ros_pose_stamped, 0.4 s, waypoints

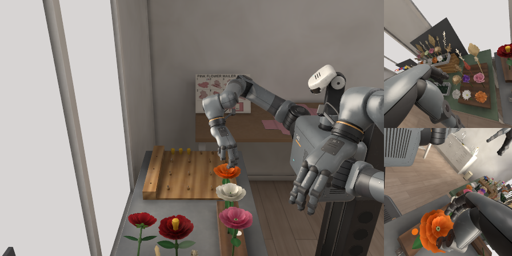R 425 9 277, 0 0 -100, -34 94 0, 50, tips 16 13 123, 27 79 125, 6 80 125, -13 40 66. L 300 479 471, 0 0 -100, -82 -58 -1, 96, tips 17 13 122, 29 -106 123, 6 -107 125, -18 -107 121. Base. Camera 594 1067 910, -3 -91 -42, -100 4 -1
right_pose: {position: {x: 0.4245, y: 0.0089, z: 0.2773}, orientation: {x: -0.172, y: 0.985, z: 0.000, w: 0.001}}
right_gripper: {position: 0.0504}
right_thumb: {thumb_x: 0.0165, thumb_y: 0.0128, thumb_z: 0.1235}
right_index: {index_x: 0.0265, index_y: 0.0795, index_z: 0.1247}
right_middle: {middle_x: 0.0056, middle_y: 0.0799, middle_z: 0.1247}
right_ring: {ring_x: -0.0131, ring_y: 0.0402, ring_z: 0.0664}
left_pose: {position: {x: 0.2996, y: 0.4793, z: 0.4713}, orientation: {x: -0.888, y: 0.461, z: -0.002, w: 0.002}}
left_gripper: {position: 0.0960}
left_thumb: {thumb_x: 0.0169, thumb_y: 0.0126, thumb_z: 0.1220}
left_index: {index_x: 0.0291, index_y: -0.1060, index_z: 0.1235}
left_middle: {middle_x: 0.0056, middle_y: -0.1069, middle_z: 0.1246}
left_ring: {ring_x: -0.0180, ring_y: -0.1070, ring_z: 0.1210}
base: {forward: 0.0000, left: 0.0000, turn_left: 0.000}

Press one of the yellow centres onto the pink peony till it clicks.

right_pose: {position: {x: 0.4513, y: -0.0962, z: 0.2737}, orientation: {x: -0.111, y: 0.994, z: 0.000, w: -0.001}}
right_gripper: {position: 0.0413}
right_thumb: {thumb_x: 0.0165, thumb_y: 0.0181, thumb_z: 0.1235}
right_index: {index_x: 0.0265, index_y: 0.0744, index_z: 0.1246}
right_middle: {middle_x: 0.0056, middle_y: 0.0741, middle_z: 0.1247}
right_ring: {ring_x: -0.0131, ring_y: 0.0402, ring_z: 0.0674}
left_pose: {position: {x: 0.2995, y: 0.4783, z: 0.4717}, orientation: {x: -0.888, y: 0.461, z: -0.001, w: 0.003}}
